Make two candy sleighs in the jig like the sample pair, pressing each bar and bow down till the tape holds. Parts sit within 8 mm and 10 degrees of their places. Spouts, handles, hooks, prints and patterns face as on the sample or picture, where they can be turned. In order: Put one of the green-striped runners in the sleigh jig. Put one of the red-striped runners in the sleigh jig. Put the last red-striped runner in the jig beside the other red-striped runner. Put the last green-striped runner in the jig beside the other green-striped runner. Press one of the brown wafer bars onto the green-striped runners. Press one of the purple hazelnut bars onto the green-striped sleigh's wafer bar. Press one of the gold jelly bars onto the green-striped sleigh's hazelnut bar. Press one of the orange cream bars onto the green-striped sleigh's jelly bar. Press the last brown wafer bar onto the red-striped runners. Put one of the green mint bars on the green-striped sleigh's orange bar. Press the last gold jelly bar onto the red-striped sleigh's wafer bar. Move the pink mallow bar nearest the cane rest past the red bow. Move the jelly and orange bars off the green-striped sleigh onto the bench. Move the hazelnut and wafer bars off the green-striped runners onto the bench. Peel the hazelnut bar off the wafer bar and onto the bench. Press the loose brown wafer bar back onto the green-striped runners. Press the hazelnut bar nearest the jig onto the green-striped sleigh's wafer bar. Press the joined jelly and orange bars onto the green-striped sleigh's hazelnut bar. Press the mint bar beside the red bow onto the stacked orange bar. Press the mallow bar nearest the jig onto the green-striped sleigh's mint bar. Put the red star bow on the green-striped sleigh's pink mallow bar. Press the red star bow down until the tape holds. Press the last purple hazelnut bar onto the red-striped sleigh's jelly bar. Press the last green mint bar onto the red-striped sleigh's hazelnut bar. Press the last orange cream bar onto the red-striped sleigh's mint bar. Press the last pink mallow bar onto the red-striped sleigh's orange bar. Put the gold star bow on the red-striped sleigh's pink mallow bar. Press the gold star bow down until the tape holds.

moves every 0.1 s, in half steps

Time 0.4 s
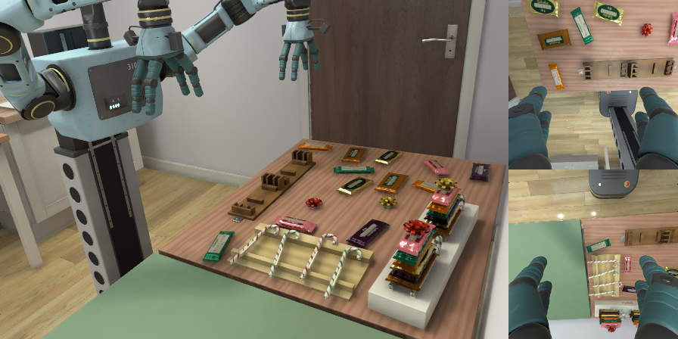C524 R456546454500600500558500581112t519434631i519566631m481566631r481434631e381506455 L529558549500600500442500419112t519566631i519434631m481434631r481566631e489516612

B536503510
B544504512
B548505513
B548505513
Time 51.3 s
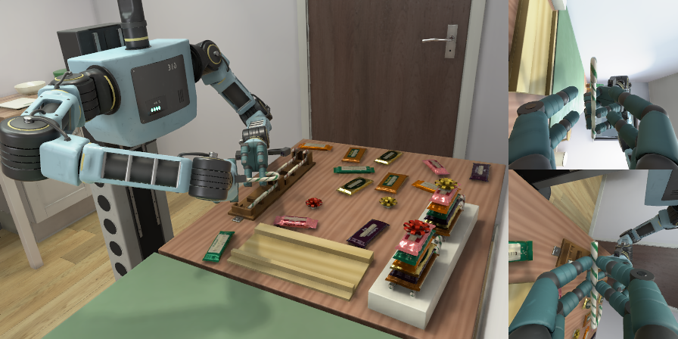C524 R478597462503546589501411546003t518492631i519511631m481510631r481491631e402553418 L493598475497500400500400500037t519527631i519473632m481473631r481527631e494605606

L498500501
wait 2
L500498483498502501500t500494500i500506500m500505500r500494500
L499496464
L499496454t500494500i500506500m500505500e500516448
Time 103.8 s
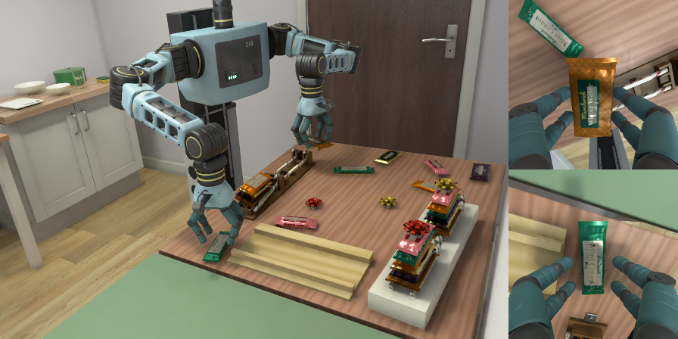C524 R471625453500600500404500527048t518468631i519532631m481531631r481468631e421551508 L535609546500600501411500455050t519531631i519465631m481466631r481532631e572563612

L427508463498618501500
L424516463498616501500
L424524463498612501500
L435532470498596501500
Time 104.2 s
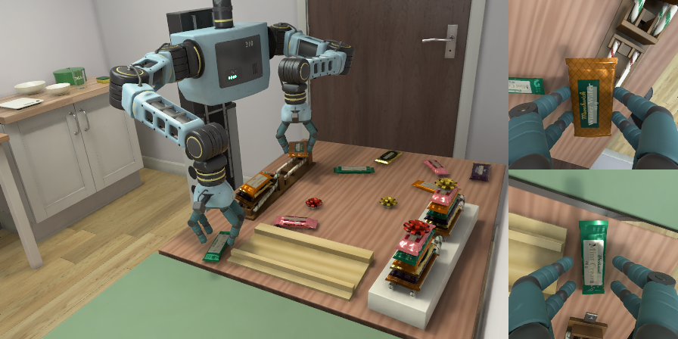C524 R471625453500600500404500526048t518468631i519532631m481531631r481468631e421551508 L523611539500600501402500520050t519531631i519465631m481466631r481532631e564561603

L452536478498576501500
L473528490498546501500
hold
hold
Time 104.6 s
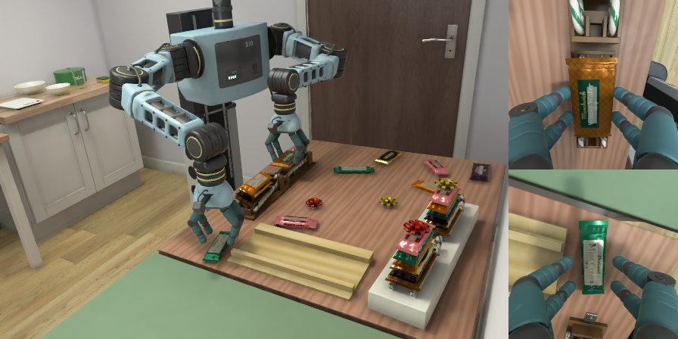C524 R471625453500600500404500526048t518468631i519532631m481531631r481468631e421551508 L516616536500600501415500552050t519531631i519465631m481466631r481532631e559562600

L500500503
hold
hold
L501512504499504498500
L499526506499506498500
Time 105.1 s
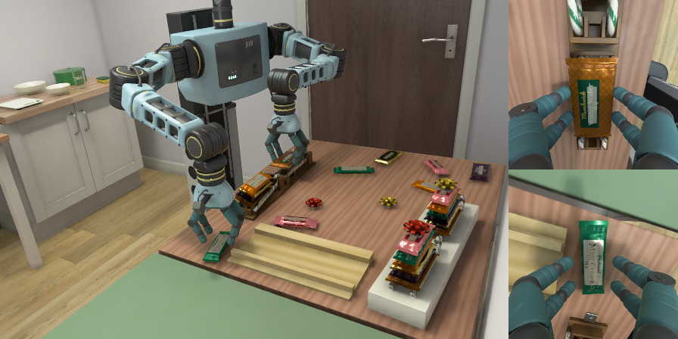C524 R471625453500600500404500526048t518468631i519532631m481531631r481468631e421551508 L516617536500600500415500553050t519531631i519465631m481466631r481532631e559563600

L499530506
L499526506
L500518503
L500514503
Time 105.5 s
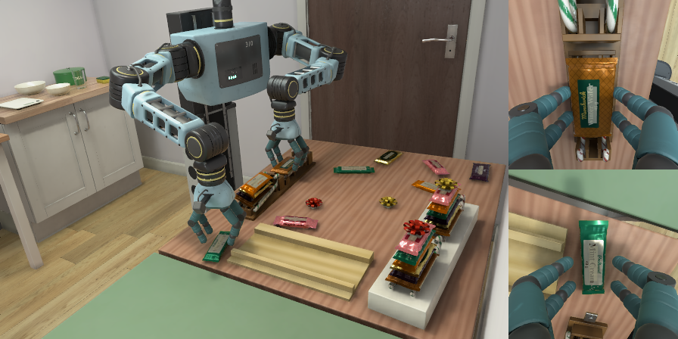C524 R471625453500600500404500526048t518468631i519532631m481531631r481468631e421551508 L516621537500600500416500555050t519531631i519465631m481466631r481532631e559564600

hold
hold
hold
R498516501502498499500t500505500i500495500m500496500r500505500 Lt500496499i500507499m500507499r500494499
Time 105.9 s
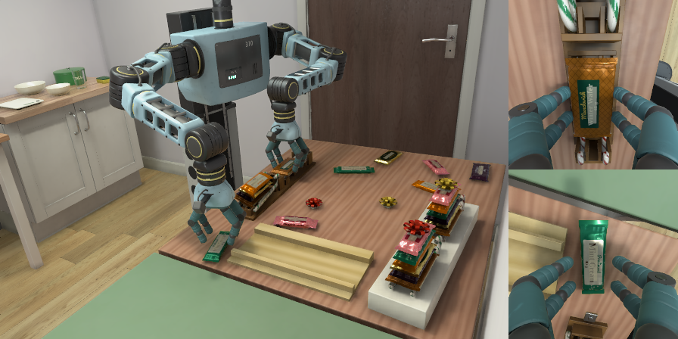C524 R471625453500600500404500526048t518468631i519532631m481531631r481468631e421551508 L516622537500600500416500555050t518531631i519465631m481466631r481532631e559565600

R498530501 Lt500501500i500501500m500501500r500501500
R498530501m500496500 L500500503t500502500i500498500m500498500r500502500
Rt500504500i500496500m500496500r500505500 L500498503t500504500i500496500m500496500r500504500
R500504503t500504500i500496500m500496500r500505500 L500492503t500507500i500494500m500494500r500506500
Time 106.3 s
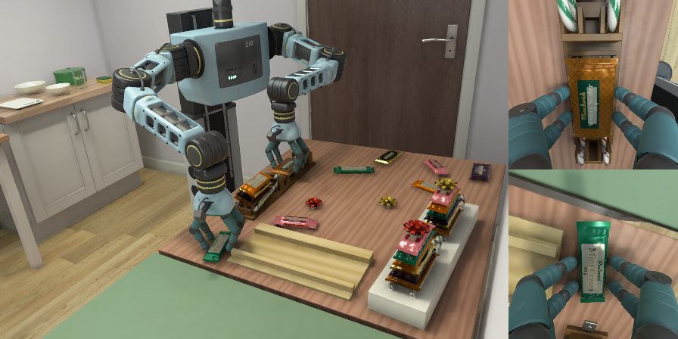C524 R471629453500600501403500526038t518473631i519527631m481528631r481473631e422552508 L516622537500600500416500555054t518533631i519463631m481464631r481534631e559565600

Rt500504500m500496500 L502484503500498500500t500507500i500494500m500494500r500506500
Rt500504500i500496500m500496500r500505500 L511462505500490500500t500504500i500498500m500498500
Rt500504500i500496500m500501500r500505500 L525442507500476500500i500501500r500502500e517486510
Rt500499500i500496500m500501500r500499500 L558440515498448501500
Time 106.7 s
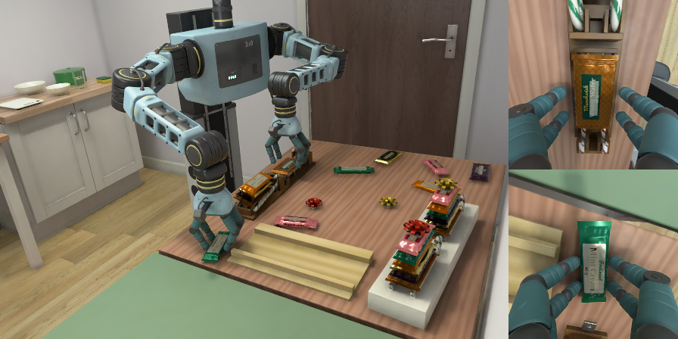C524 R471629453500600500403500526033t518477631i519526631m481526631r481476631e422552508 L517617537500600500414501550064t518539631i519459631m481460631r481539631e560563601

Rt500501500i500498500m500497500r500502500 L589454525500418500500
Rt500504499i500492498m500490498r500507498 L611476529500396500500
Rt500508498i500488497m500486497r500513496 L617490530500386500500
R500498503t500509498i500486497r500514496 L613500528500384500500
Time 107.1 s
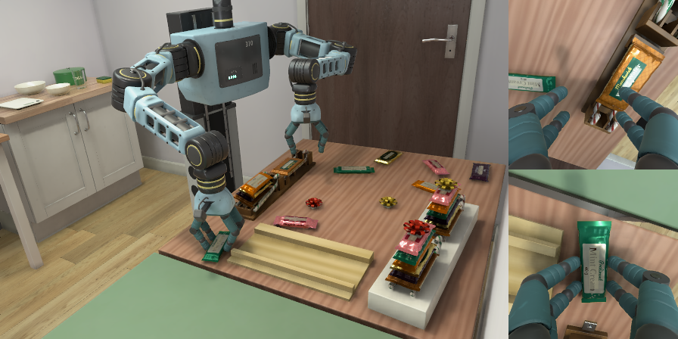C524 R471629453500600500403500526031t518477631i519525631m481524631r481477631e422552508 L534611541500600499400500500063t518539631i519460631m481460631r481539631e569562609

R500488503500498500500 L609504528500382500500
R501464504500494500500i500488497 L603506527500382500500
R503438510500482500500t500507498m500487497 L601506529500380500500
R509424526500454500500m500487496 L600508527500380500500
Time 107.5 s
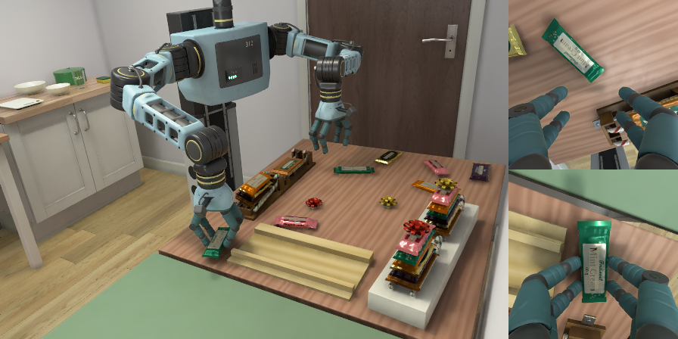C524 R471625453500600501403500522030t518478631i519525631m481524631r481478631e421551508 L551612544500600499423499437063t518539631i519460631m481460631r481539631e576564617

R516422543500422500500e479470505 L600508527500380500500e517506524
R521434554500400500500e479474505 L600510527500380500500e519510538
R523444557500390500500e482478506 L603510527500382500500e517510534
R525454559500386500500 L606512528499382498500
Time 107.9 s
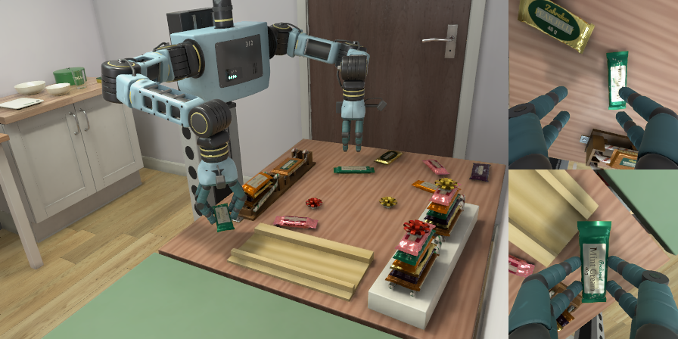C524 R474613460500600500404500473030t518478631i519525631m481524631r481478631e416546509 L568614548500600499481499402063t518539631i519460631m481460631r481539631e580565624

R526460560500386500500 L609516528500382500500
R523464560500386500500 L610526530500382500500
R523468560500386500500 L610536530500386500500
R523468557502386499500 L592546525500404497500
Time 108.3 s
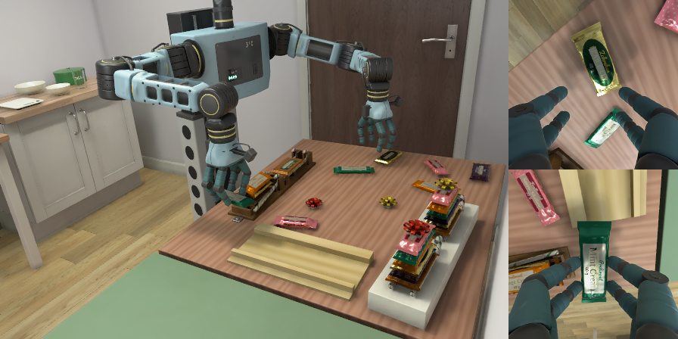C524 R478608468500600500434500425030t518478631i519525631m481524631r481478631e413545510 L584617552499600499540500408063t518539631i519460631m481460631r481539631e582567629

R525470559502386499500 L570548519500428497500
R525470559502388499500e504490499 L540536511499456498500
R524474561500388500500e504490499
R524476564500388500500e504490499
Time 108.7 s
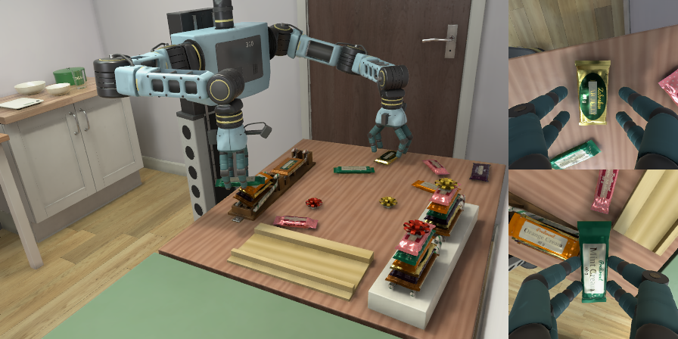C524 R483603479501600500502500400030t518478631i519525631m481524631r481478631e412544510 L596624554500600500574500432063t518539631i519460631m481460631r481539631e582569630

R525478566500386500500e510492497
R528486571500386500500e510492497 L500500503
R529496572500390500500
R525510563501406502500
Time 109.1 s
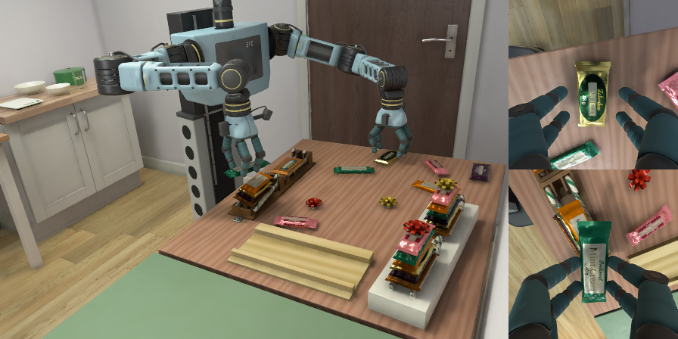C524 R488600490500600499563499422030t518478631i519525631m481524631r481478631e413543510 L596625554500600499574499433063t518539631i519460631m481460631r481539631e582569631

R519522548501426502500
R511520529502456499500
R503512515502478499500
hold
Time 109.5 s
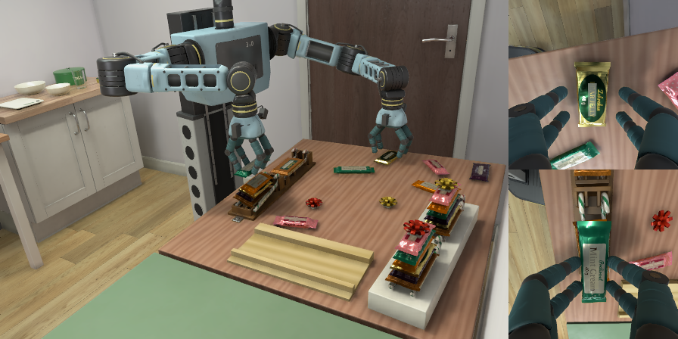C524 R490603496500600500585500447030t518478631i519525631m481524631r481478631e415543510 L596625554500600499574499433063t518539631i519460631m481460631r481539631e582569631

hold
hold
hold
R500514500 Lt500498500i500503500m500504500r500496500
R500528500 Lt500494500i500509500m500509500r500491500
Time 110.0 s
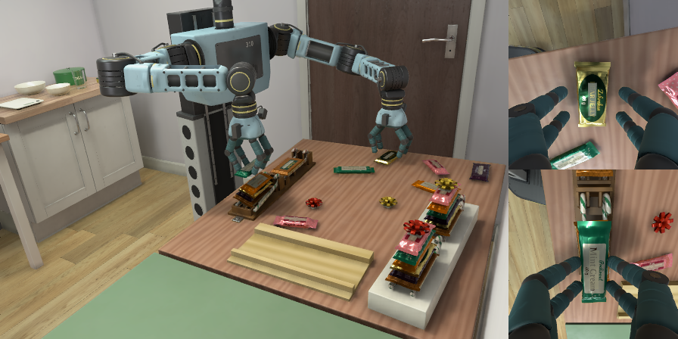C524 R490604496500600500585500447030t518478631i519525631m481524631r481478631e415544510 L596625554500600499574499433062t518539631i519461631m481460631r481539631e582569631

R500534500 Lt500498500i500503500m500503500r500497500
R500528500 Lr500501500
R500518503 Li500498500r500503500
R500512503 Li500498500
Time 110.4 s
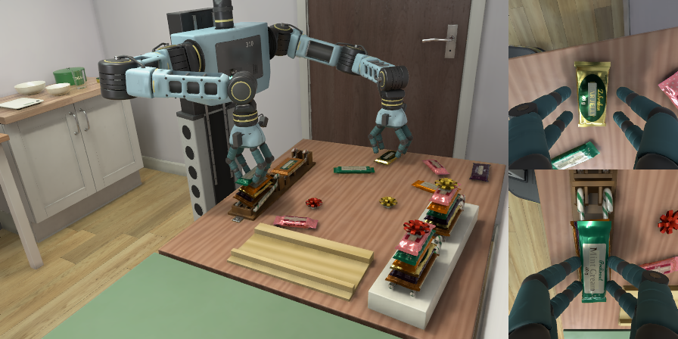C524 R490609495500600501585500447030t518478631i519525631m481524631r481478631e415545509 L596625554500600499574499433056t518537631i519464631m481464631r481536631e582569631

Lm500499500
R500504503
hold
R501502502500500500500
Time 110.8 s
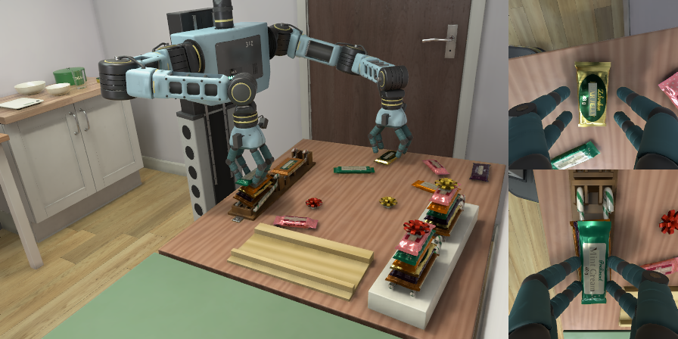C524 R490610496500600500585500447030t518478631i519525631m481524630r481478631e415545509 L596625554500600499574499433057t518537631i519463631m481464631r481537631e582569631

hold
hold
R498502501
R498504501
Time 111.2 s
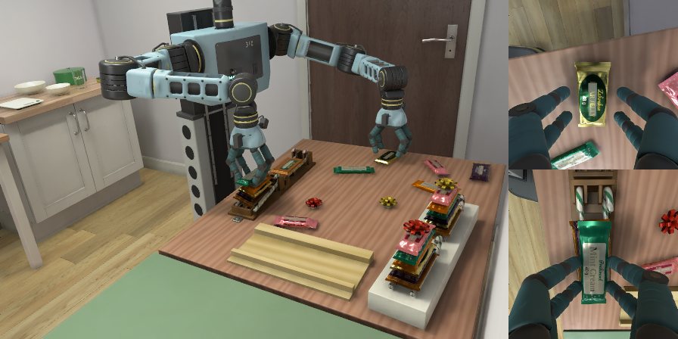C524 R490610496500600500585500447030t518478631i519525631m481524630r481478631e415545509 L596625555500600499574499433057t518537631i519463631m481464631r481537631e582569630

hold
hold
hold
Rt500504499i500493499m500494499r500506499 L497518500503500500500t500495500i500505500m500505500r500495500
Rt500501500i500501500m500501500r500501500 L496534501
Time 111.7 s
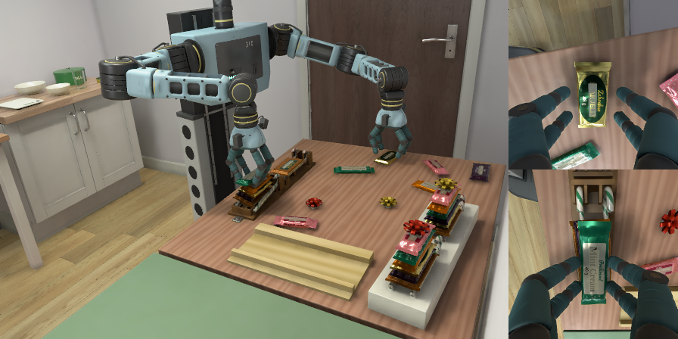C524 R490610496500600500585500447031t518478631i519525631m481524630r481478631e415545509 L596625555500600499574499433056t518536631i519464631m481464631r481536631e582569630

R500500503t500498500i500502500m500502500r500498500 L496534501t500495500i500505500m500505500r500495500
R500498503t500496500i500504500m500504500r500496500 Lt500495500i500505500m500505500r500495500
R500492503t500491500i500507500m500507500r500491500 Lt500495500i500505500m500505500r500495500
R500484500t500491500i500507500m500508500 Lt500495500i500505500
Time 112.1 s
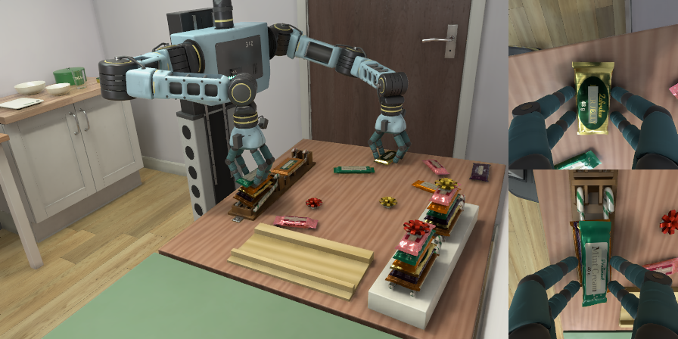C524 R490609496500600500585500447042t518472631i519530631m481529631r481472631e415545509 L596629554500600500574500433044t519529631i519470631m481469631r481530631e581571630

R509470491500506500500t500494500i500504500m500505500 Lt500495500i500505500m500505500r500495500
R524460478500516500500i500501500m500501500 Lt500501500i500501500m500505500r500495500
R546462455500540500500r500499500 Lt500499500m500501500r500499500
R568472434500566500500e580480488 Lt500496499i500506499m500506499r500495499
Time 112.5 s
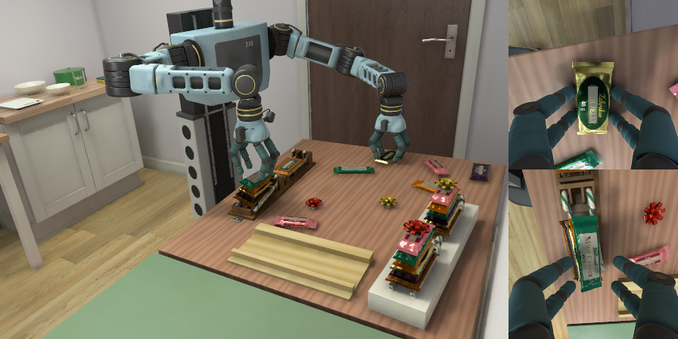C524 R493604492500600500580500440048t518468631i519532631m481532631r481468631e419544509 L595629554500600500574500433043t518529631i519470631m481470631r481529631e581571629

R581484420498586501500 Lt500492499i500511498m500511498r500490498
R581498418498598501500 Lt500490498i500515497m500515497r500486497
R576518424497602500500 L500498503
R569544431497602500500 L498490504r500488497
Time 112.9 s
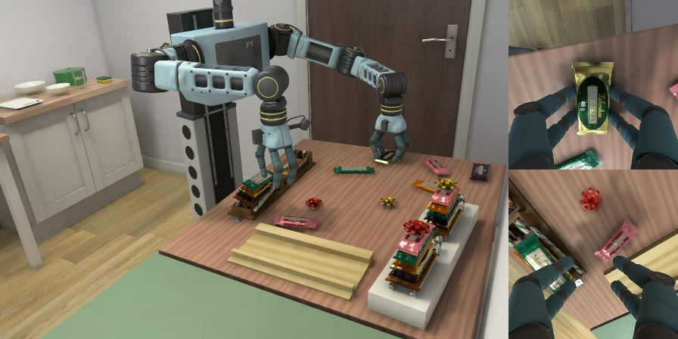C524 R508604477499600501533501406048t518468631i519532631m481532631r481468631e436542507 L596629554500600500574500433040t519527631i519471631m481471631r481528631e581571629

R555572443496602498500 L488470501
R541592458497598500500 L473450497500498500500
R526594474496582498500 L435442488500496500500
R512582486497560500500 L398446477500494500500
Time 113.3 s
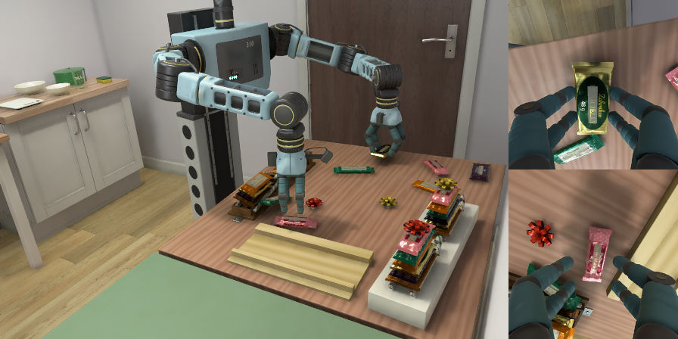C524 R515619470499600501481501402048t518468631i519532631m481532631r481468631e449549508 L590622553500600500575500434040t519527631i519471631m481471631r481528631e582569630

R504554495497536500500 L369456471500492500500
L358462469500492500500
L354466467500492500500
L354466467501490502500
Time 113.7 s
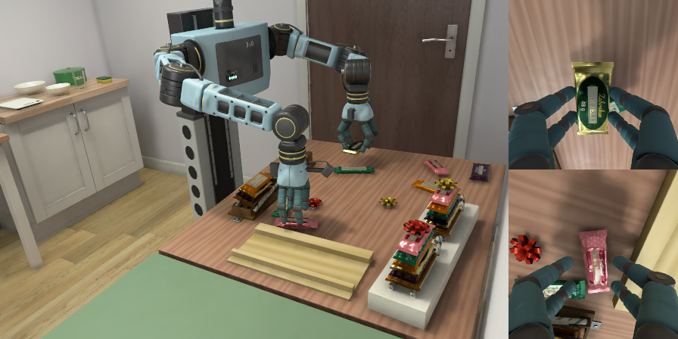C524 R515624469500600500470500405048t518468631i519532631m481532631r481468631e451552508 L566616548501600500578499437040t519527631i519471631m481471631r481528631e579569624

R498500501499500498500 L354466467501490502500
L355466468501490502500
L355470468498490501500e450488430
L355474468498490501500e445482429
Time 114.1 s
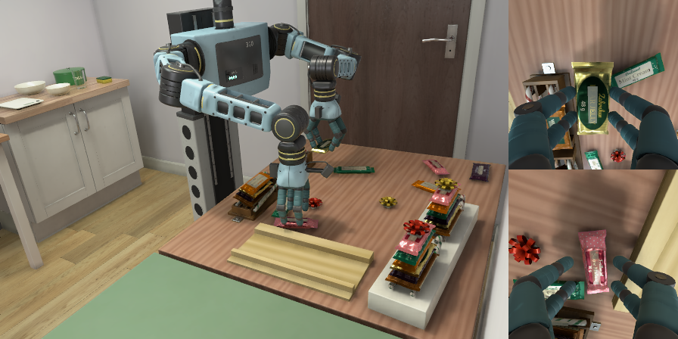C524 R515624469500600500470500405048t518468631i519532631m481532631r481468631e451552508 L542610542501600501582500442040t519527631i519471631m481471631r481528631e572568613

L355486468498490501500e437484429
L359498470500490503500
L385518476
L415530484498496501500
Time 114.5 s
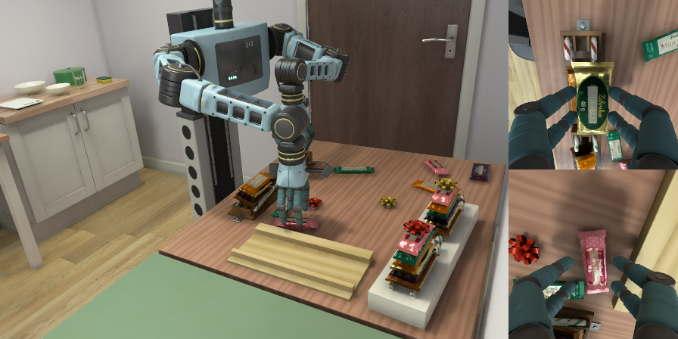C524 R515624469500600500470500405048t518468631i519532631m481532631r481468631e451552508 L520611537500600501584500446040t519527631i519471631m481471631r481528631e561566602

L453526492500498500500
L479516498
L494504502
L500500503498500501500
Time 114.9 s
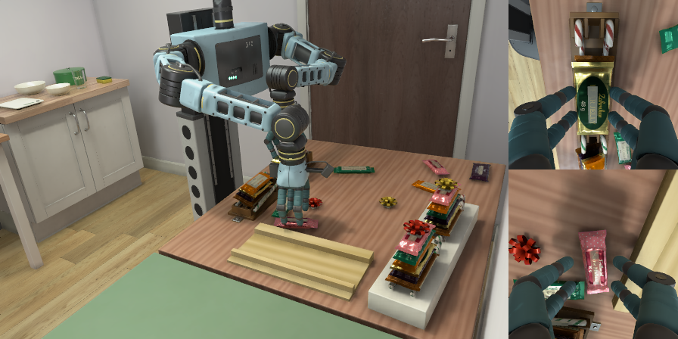C524 R515624469500600500470500405048t518468631i519532631m481532631r481468631e451552508 L516614536500600501585500447040t519527631i519471631m481471631r481528631e557568600

hold
hold
L503512505498502501500
L503524505
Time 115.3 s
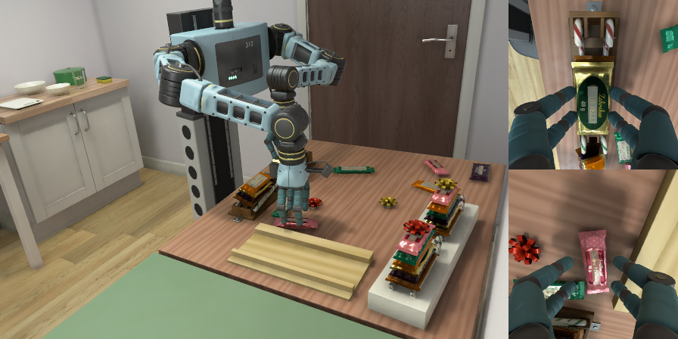C524 R515624469500600500470500405048t518468631i519532631m481532631r481468631e451552508 L516615536500600500584500447040t519527631i519471631m481471631r481528631e557568600

L503530505
L501524504497502500500
L501518504
L500512503
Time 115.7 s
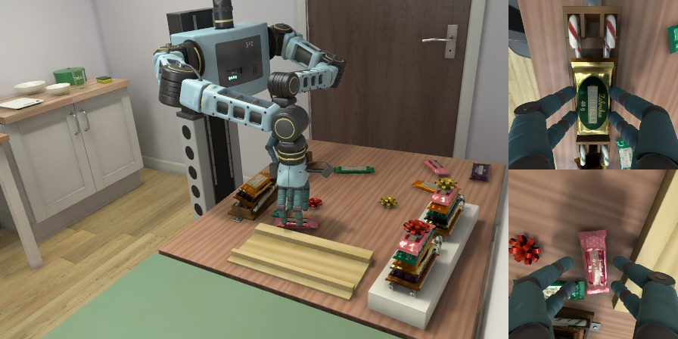C524 R515624469500600500470500405048t518468631i519532631m481532631r481468631e451552508 L516619537500600499584500446040t519527631i519471631m481471631r481528631e558570601

L500508503500500500500
hold
hold
R502518499500490500500t500505500i500495500m500495500r500505500 L501504502t500494499i500510498m500510498r500491498
